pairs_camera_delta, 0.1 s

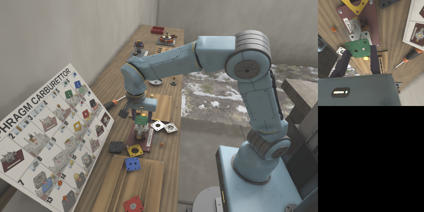R -91 43 719, -9 80 60, -99 -14 5, 50. Camera 579, 8 -79 -60

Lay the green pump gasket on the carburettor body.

position x=-1 y=+4 z=+3 grip=-3
